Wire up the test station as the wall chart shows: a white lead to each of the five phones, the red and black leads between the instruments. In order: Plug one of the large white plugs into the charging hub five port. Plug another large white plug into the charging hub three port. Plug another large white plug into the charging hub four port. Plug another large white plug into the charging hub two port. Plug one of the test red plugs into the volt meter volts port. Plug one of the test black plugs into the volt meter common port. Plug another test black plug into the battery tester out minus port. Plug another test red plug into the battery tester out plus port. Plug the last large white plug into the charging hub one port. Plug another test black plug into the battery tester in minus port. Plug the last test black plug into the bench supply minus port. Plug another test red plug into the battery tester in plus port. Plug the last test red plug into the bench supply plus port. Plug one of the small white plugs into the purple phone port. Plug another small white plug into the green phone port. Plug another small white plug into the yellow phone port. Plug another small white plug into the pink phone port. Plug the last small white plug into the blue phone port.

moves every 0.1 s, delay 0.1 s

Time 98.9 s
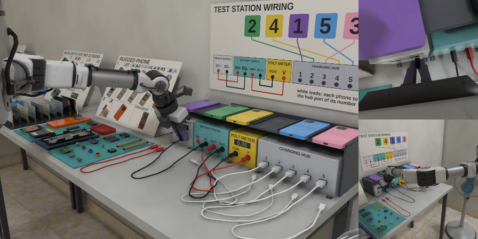C516 R504595520536587534569501427011e408527451

hold
hold
R499499500
R498497499
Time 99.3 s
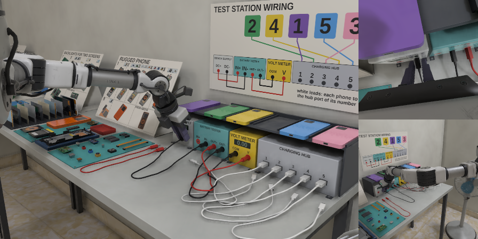C516 R504595519536587534569501427018e408527451

R497494498
R496490496
R492487494
R485485493
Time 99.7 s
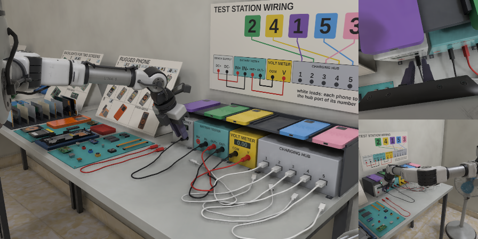C516 R502591518536587534568501427018e405525450

R478487493
R472493491e473491492
R471502491499499500500
R473509492
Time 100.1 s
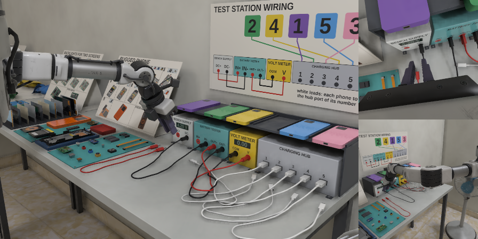C516 R490587514536587535569501428018e394522446

R480512494
R487511497
R494508498
hold
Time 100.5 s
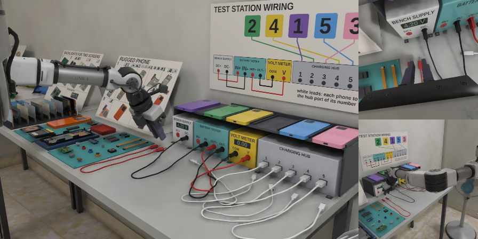C516 R484592513536587534569500428018e388524444

R500501500
hold
hold
R500503500500502500500
R499507499501504500500
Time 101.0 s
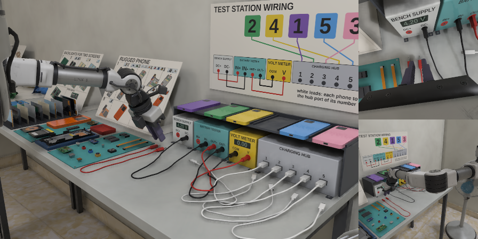C516 R484592513536587534568500427018e388525444

R499512499501505500500
R499515498500505500500
R500515499500504500500e501508500
R500513500e501505500
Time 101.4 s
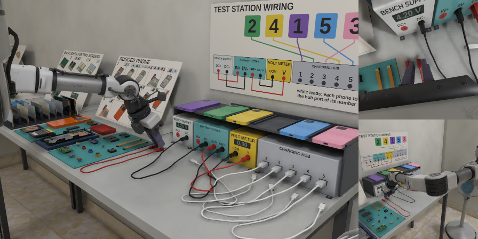C516 R484598512538587532563501422018e388529444

R500509500e501504500
R500505500e499502499
R500502500
hold
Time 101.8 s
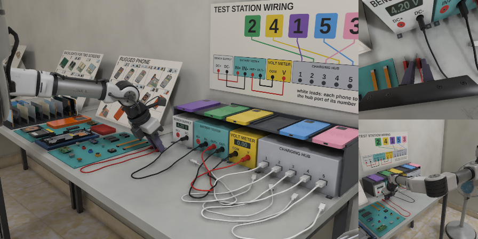C516 R484601512538587532563501422018e388530444

R500500500
hold
R500500500500500500482
hold
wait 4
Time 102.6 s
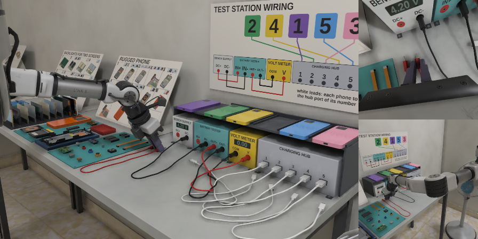C516 R484601512538587532563501422011e388530444

hold
R500498500
R501494500
R503488499
R506483498
R513479497500499500500
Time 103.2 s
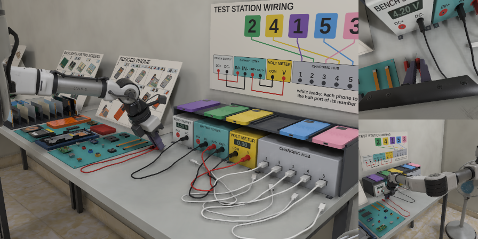C516 R485597512538587532563501422011e388528444

R521478495500498500500e513485507
R530482493500497500500e520485510
R535488492500497500500e525491511
R536498493500497500500e527497511
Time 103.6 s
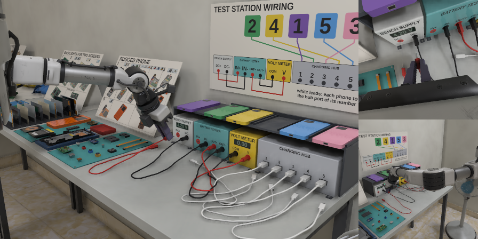C516 R495589509537587533566501424011e396522447

R533508494500497500500
R526513496500498500500
R517513498
R509510499500499500500
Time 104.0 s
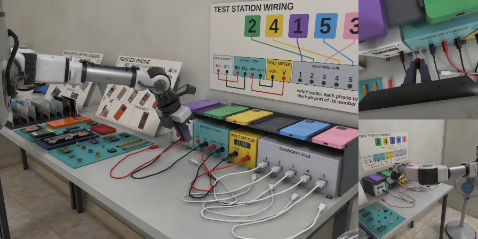C516 R508592507536587534568501427011e406525450

R504506500
R501502501
hold
hold
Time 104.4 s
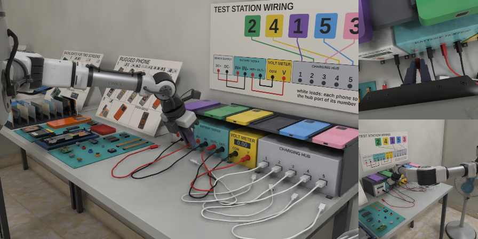C516 R509595507536587535569501427011e407526451

hold
R501500501500500499500
R502499502
R503499503
R504500504
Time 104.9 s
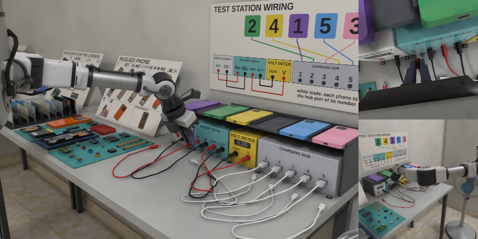C516 R510594508536587534569500427011e408526451

R504500504
R504500504
R504499504
R505499505
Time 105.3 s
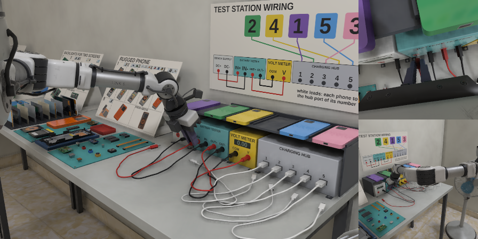C516 R512594509536587534569500427011e410527451

R505500505
R505500505
R505500506
R506500507e506499501
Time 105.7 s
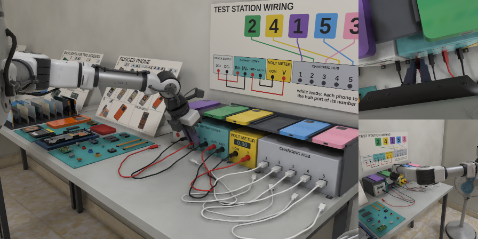C516 R513594510536587534569500427011e412527451

Re502498500
hold
hold
hold
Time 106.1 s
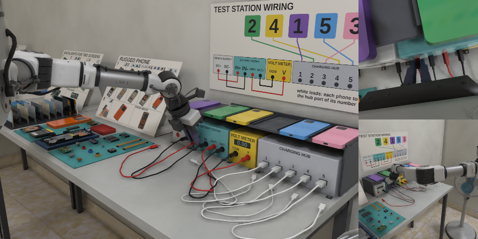C516 R513594510536587533568500427011e412526451

R503499503
R501499501
R500499500
R499499499
hold
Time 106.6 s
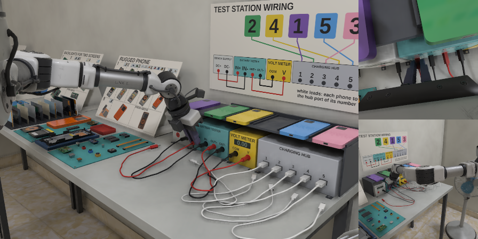C516 R513594510536587534569500427011e411526451

hold
R500500500
hold
hold
hold
